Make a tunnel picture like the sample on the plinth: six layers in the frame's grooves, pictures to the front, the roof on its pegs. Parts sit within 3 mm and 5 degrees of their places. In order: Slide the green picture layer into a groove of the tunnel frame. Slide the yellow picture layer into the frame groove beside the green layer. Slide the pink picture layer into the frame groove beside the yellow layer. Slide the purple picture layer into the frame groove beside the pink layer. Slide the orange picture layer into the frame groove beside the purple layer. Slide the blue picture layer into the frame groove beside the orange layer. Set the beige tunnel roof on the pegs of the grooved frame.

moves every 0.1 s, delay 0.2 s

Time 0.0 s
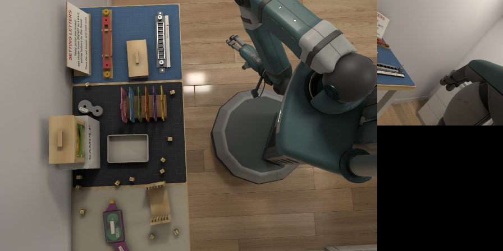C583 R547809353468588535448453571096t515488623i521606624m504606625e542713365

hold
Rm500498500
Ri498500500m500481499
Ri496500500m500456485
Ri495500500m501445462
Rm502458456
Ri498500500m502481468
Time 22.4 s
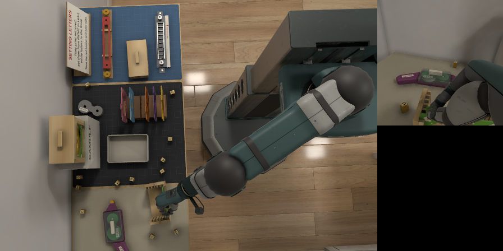C583 R481817207492579439400495506000t515540624i517551626m506545563e522691245

R499479507499502500500t501491500i499509500m500500502
R499476516499503499500t500491499i499510499m500497504
R498483531499507498500t500496500i499507500m500499507
R498495545499510498500i500502500m500500504
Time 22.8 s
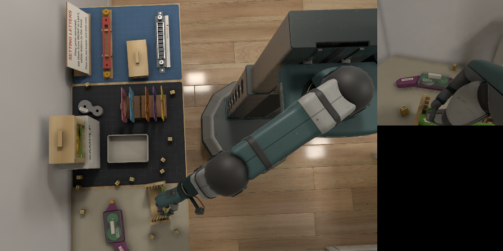C583 R481812208492579439400495507000t515536625i516556626m506545563e521686246

R497502553499512497500m500500503
R497503554500512497500t500501500m500500502
R497502553499512498500m500500502
R498503550499512498500m500500502
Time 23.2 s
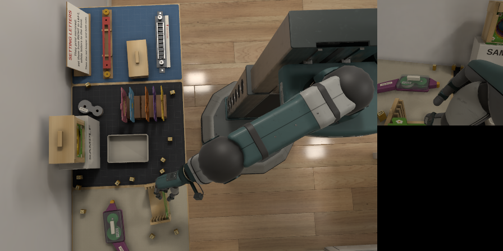C583 R480808225486579440402498520007t515531625i516562626m507543569e517681254

R498503540499510498500m500500502
R498502527500507498500m500500502
R498501514m500500502
R499500505500501500500
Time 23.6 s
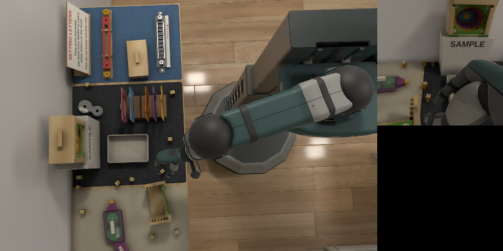C583 R479809244479578441407502536006t515532624i516562626m507543572e512681265

Rm500501502
hold
B499500500
B493500500
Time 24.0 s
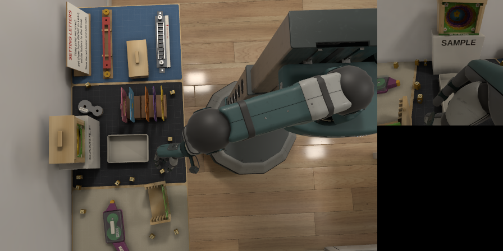C583 R479809248478578442408502539006t515532624i516562626m507543574e511681268

B482500500
B469500500
B457500500
B448500500
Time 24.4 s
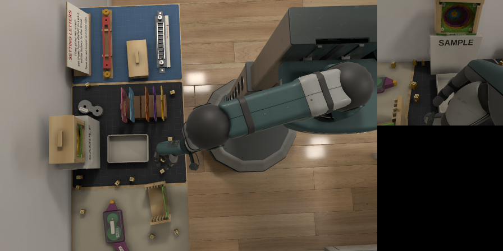C583 R479809252478579442408502539006t515532624i516562626m507544575e511681271

B440500500
B436500500
B434500500
B435500500
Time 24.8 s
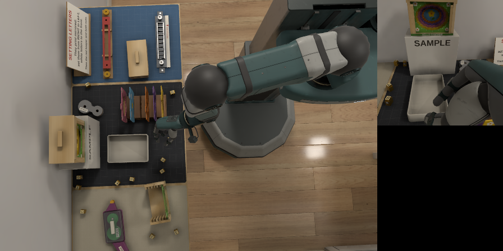C583 R478809275478579442408502539006t515532624i516562626m507544575e511681292

B439500500
B445500500
B454500500
B465500500
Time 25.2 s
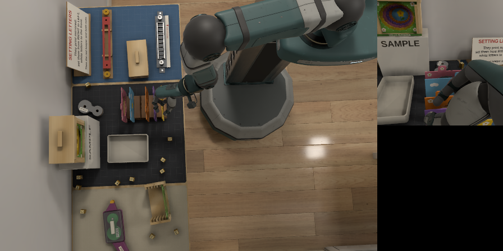C583 R477809302478578442408502539006t515532624i516562626m507544575e510681319

B478500500
hold
hold
R500500499
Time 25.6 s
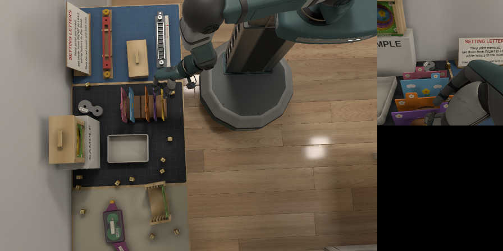C583 R476809315478578442408502539006t515532624i516562626m507544575e509681334

hold
hold
hold
hold
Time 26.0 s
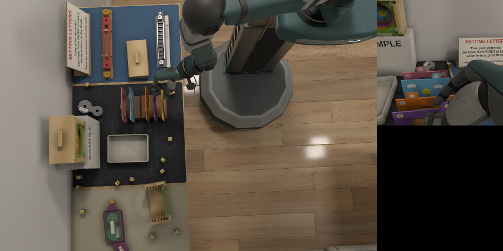C583 R476809315478578442408502539006t515532624i516562626m507544575e509681334

hold
hold
hold
R500509499t500505500i500495500
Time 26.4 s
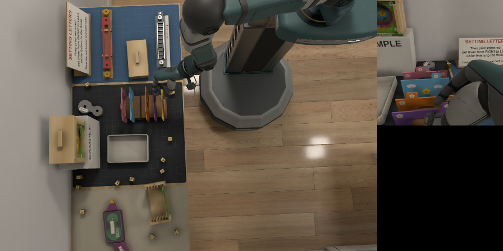C583 R476809315478578442408502539006t515532624i516562626m507544575e509681335

R499518498
R499521499t500505500i501494500
R500519500t500505500i501494500
R501511501t500505500i501494500
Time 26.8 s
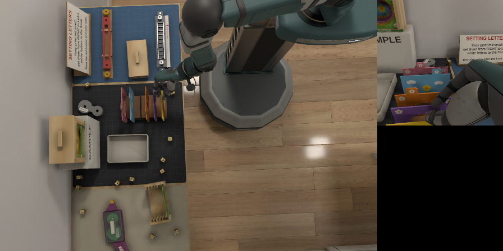C583 R476814314478578442408502538000t515536624i516558626m507544575e509685334

R500504500t500505500
Rt500502499i500496499
R500500500t500506497i501492497m500500498
Rt501511496i502487495m500500497
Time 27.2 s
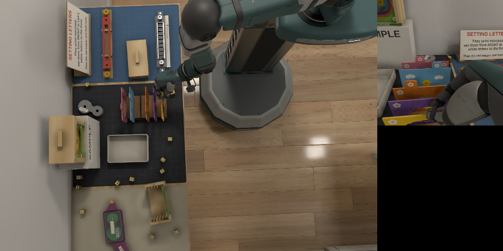C583 R476818314478578442408502538000t515539625i517554626m507544575e508690334

Rt501514495i502487495m500500497
Rm500500497
R500498500t502513495m500500497
R500490500m500500497
R500479500i502487495m500500497
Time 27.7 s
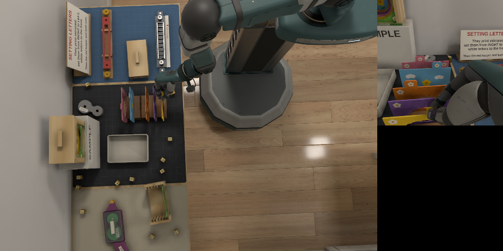C583 R476818314478578442408502538000t515540624i516552626m507544571e508690334

R500466501
R500455501m500500497
R500449500
R500448497m500500497
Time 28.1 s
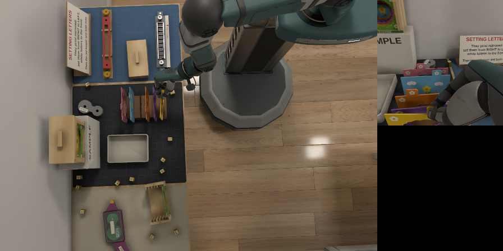C583 R476810314478578442408502538000t515541624i516552626m507544568e509682334

R500452489500498499500
R500459477500495500500m500501498
R499475461500492500500
R498492449500490500500
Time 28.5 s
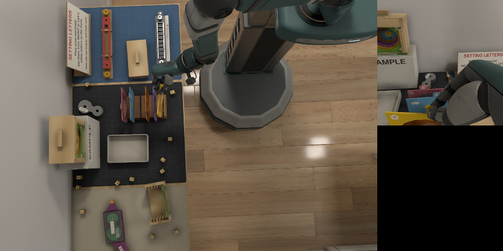C583 R476788313479578442407503538000t515541624i516552626m507544565e515660335

R497502443500489500500
R498504441499489500500
R499504441499490500500
R499504442499490500500
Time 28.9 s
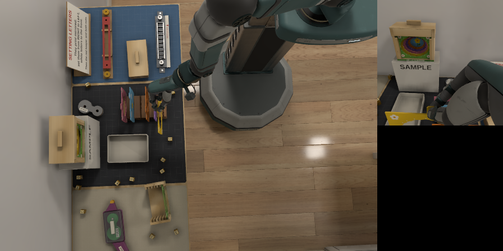C583 R475782294486578439403502525000t515541624i516552626m507545563e521655327

R499504444500491500500
R499504447500491500500
R499503458499493501500
R500502471499496501500
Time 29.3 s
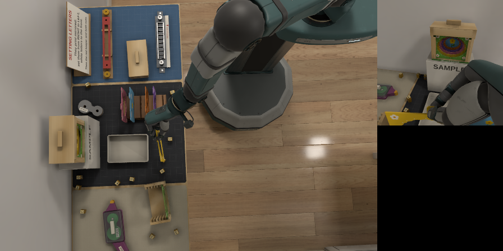C583 R475784270496578438401503511000t515541624i516552626m507545563e525660316

R500500486
hold
R500500500500500500500
R500500500
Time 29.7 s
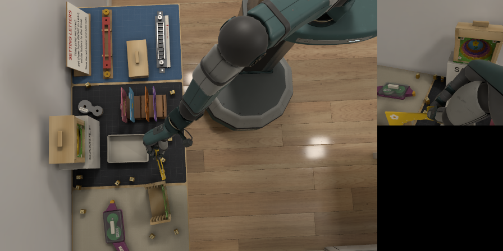C583 R475785257499578437400502504000t515541624i516552626m507545563e527663310

hold
B501500500
B507500500
B520500500
B534500500
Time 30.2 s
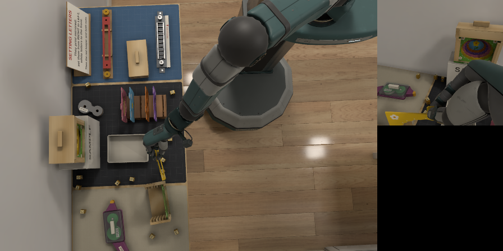C583 R475785257499578437400502504000t515541624i516552626m507545563e527663310

Rt502511496m500500499 B547500500
B556500500
B561500500
B563500500
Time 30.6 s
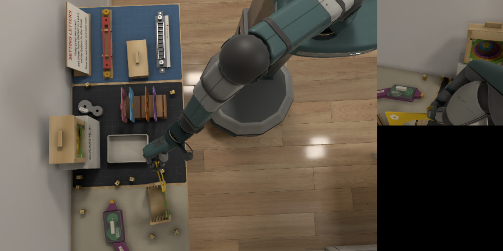C583 R475785244499578437400502504000t515541624i516552626m507545563e528663298

B560500500
B555500500
B545500500
B533500500
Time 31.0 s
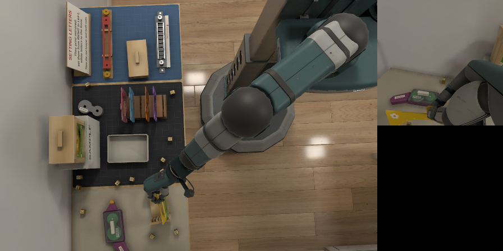C583 R476785218499578437400502504000t515540624i516552626m507545563e529663272

B519500500
hold
hold
hold
